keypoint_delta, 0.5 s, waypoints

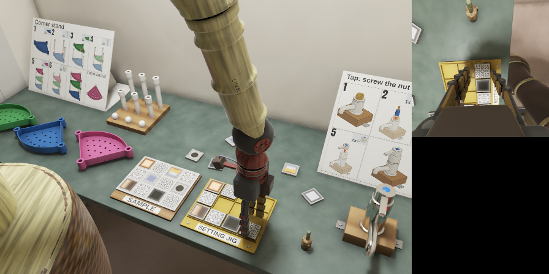R 69 724 539, 1 100 1, -46 1 -89, 55. Camera 773, -4 64 77, 100 6 0

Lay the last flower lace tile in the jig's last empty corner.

R517481684507500492495500509
